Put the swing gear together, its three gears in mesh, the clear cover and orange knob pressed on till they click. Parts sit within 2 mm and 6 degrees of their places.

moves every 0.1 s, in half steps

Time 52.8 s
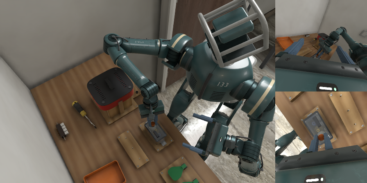C559 R508757358508594467403500476019e460699437 L538702330409507541540483590110e616768312

R500530500
R500530500504500501500
hold
hold
R498518502
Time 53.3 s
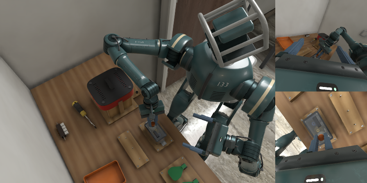C559 R508757358507594466403499476019e460699437 L538702330409507541540484590110e616768312

R498512502
R500504502
R500496502
R500492502
R500488500
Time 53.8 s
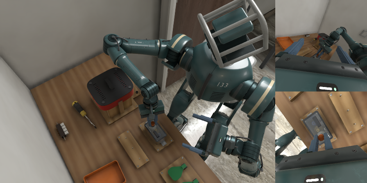C559 R508756358508594468403499475019e460699437 L538702329409507541540483590110e616768311

R500492500
hold
hold
R500504502
R500508502
R500508502
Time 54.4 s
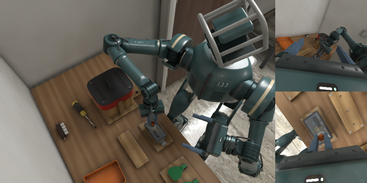C559 R508756358508594468403500476019e460699437 L538702329409507541540483590110e616768311

R500508500500500500510
R500504500500500500509
hold
hold
hold
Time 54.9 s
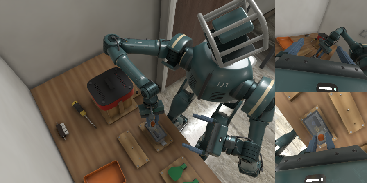C559 R508757359508594468403500476028e460699437 L538702329409507541540483590110e616768312

R500490500
R500476500500500500540
R498452502500500500540
R495432503500500500539
R490418508e510466519
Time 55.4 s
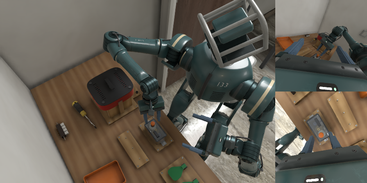C559 R507746359507594468403499475054e461696438 L538702329409507541540483590110e616768312

R485416511
R483430515
R480450516
R485474511
R493490505
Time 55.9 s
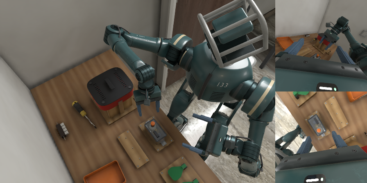C559 R503732362507594468403499475070e462692444 L538702329409507541540483590110e616768311

hold
R500498500
hold
R500500500
hold
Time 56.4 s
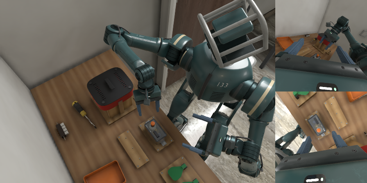C559 R503732362507594468403499476070e462692445 L538702329409507541540483590110e616768311

hold
hold
hold
hold
hold
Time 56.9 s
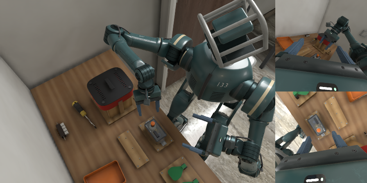C559 R503732362507594468403499475070e462692445 L538702329409507541540483590110e616768311

done
